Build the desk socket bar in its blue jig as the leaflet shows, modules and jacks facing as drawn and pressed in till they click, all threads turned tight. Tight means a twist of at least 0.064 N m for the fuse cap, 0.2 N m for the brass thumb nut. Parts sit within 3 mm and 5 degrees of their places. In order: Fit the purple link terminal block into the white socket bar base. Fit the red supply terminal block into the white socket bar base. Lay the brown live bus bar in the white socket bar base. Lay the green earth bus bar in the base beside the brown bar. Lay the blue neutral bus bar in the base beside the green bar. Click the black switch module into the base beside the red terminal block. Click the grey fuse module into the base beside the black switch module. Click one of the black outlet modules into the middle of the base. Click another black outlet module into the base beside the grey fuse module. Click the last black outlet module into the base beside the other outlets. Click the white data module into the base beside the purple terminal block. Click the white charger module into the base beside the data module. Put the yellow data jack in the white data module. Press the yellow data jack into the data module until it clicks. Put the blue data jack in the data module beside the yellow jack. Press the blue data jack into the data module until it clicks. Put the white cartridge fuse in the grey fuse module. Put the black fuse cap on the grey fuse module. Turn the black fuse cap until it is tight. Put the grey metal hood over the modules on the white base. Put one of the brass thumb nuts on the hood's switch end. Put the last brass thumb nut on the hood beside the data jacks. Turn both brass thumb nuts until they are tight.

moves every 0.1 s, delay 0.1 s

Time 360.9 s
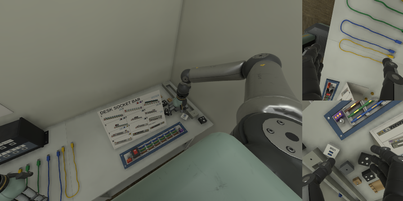C549 R548676378500600499401500514075t500453644i523545646m500546646r477545646e590560338 L369655260500600500429500571126t500576645i523426647m500426647r477426647e356548196 E470550

R511528549501537499500
R508528544501533500500e455524515
R505525531501524500500e459522511
R503519516501512499500
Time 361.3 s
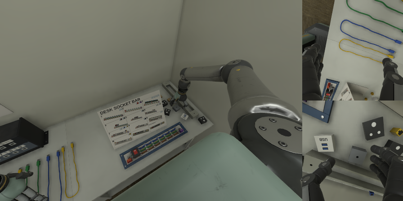C549 R553688398500600499422500563075t500453644i523545646m500546646r477545646e573571343 L369655259500600500429500571126t500576645i523426647m500426647r477426647e356548195 E470550

R502511505501504500500
R500503500501501500500
hold
hold
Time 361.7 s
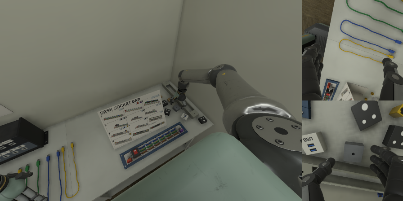C549 R553692401500600500427500568075t500453644i523545646m500546646r477545646e570573344 L370655259500600500429500571126t500576645i523426647m500426647r477426647e356548195 E470550

hold
hold
hold
hold
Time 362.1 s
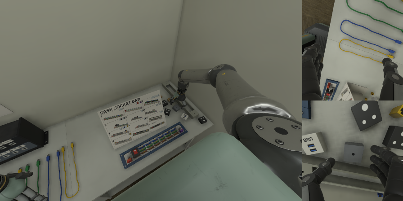C549 R553692401500600500427500568075t500453644i523545646m500546646r477545646e570573343 L369655259500600500429500571126t500576645i523426647m500426647r477426647e356548195 E470550

hold
R500501499500504500500t500505500i500496500m500496500r500496500
R500503499500508500500t500506500i500495500m500494500r500495500
R500505500500511501500i500495500r500495500
R500506501501513501500t500505500i500495500m500495500r500495500
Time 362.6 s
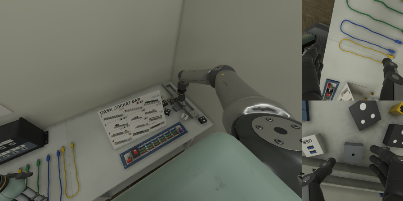C549 R553693401500600500432500574068t500456644i523542646m500542646r477542646e569575343 L369655259500600500429500571126t500576645i523426647m500426647r477426647e356548195 E470550

R500509500501509500500t500505500i500495500m500495500r500495500
R500510499500505500500t500505500i500495500m500495500r500495500
R500511499t500505500i500495500m500495500r500495500
R500512499t500505500i500495500m500495500r500495500
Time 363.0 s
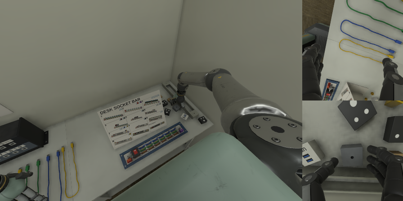C549 R553697402500600500442500581058t500461644i523537646m500537646r477537646e565580343 L369655259500600500429500571126t500576645i523426647m500426647r477426647e356548195 E470550

R501508499t500505500i500495500m500495500r500495500
Rt500504500i500495500m500495500r500495500
Rt500504500i500495500m500496500r500495500
Rt500504500i500495500m500495500r500495500
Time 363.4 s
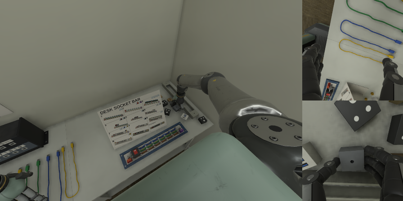C549 R553701401500600500442500581048t500466645i523531646m500531646r477531646e563582342 L370655259500600500429500571126t500576645i523426647m500426647r477426647e356548195 E470550

Rt500499500i500495500r500495500
Rt500504500i500498500m500499500r500498500
Rt500515497i500494499m500494499r500494499
Rt500526492i500490497m500490497r500490497
